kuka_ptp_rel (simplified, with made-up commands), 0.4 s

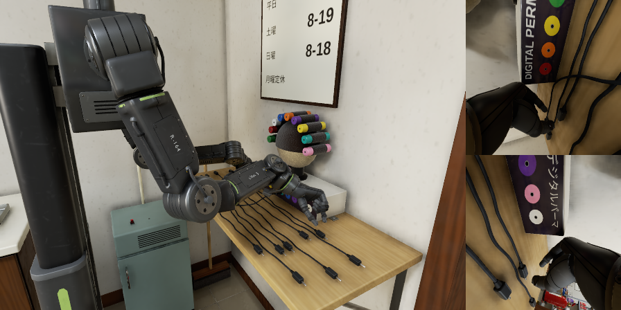R joints 14 8 -25 84 -38 -71 16, 552 -230 45, 0 -68 -73, 100 0 0, 10, tips 13 23 105, 13 55 105, 6 36 62, -8 34 55, -18 33 50. L joints 11 -1 -23 84 -49 -73 16, 535 207 43, -2 68 -73, -100 -3 0, 9, tips 12 -24 105, 13 -54 105, 5 -37 62, -8 -34 56, -18 -33 50. Torso joints 881. Base. Camera 43 -704 444, 43 86 -29, 89 -45 -2

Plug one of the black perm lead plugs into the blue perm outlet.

R: PTP_REL {A1 0.25, A2 -1.03, A3 -0.06, A4 -3.32, A5 -1.94, A6 0.41, A7 3.10}
R: GRIP(9.1)
L: GRIP(9.5)
